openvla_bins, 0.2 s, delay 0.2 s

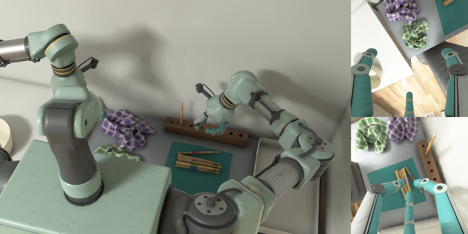R 91 28 1349, -41 49 77, 83 -15 54, 24, tips 0 -20 146, 17 10 146, -17 10 146. L -283 -23 1186, 0 65 76, 97 18 -15, 142, tips 0 82 147, 71 -41 147, -71 -41 147. Camera 1205, 0 -65 -76

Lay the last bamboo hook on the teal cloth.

122 120 131 138 130 107 43 128 128 128 128 128 128 128 128 128 128 128 128 128 128 128 255 128 128 128 128 128 128 128 128 128
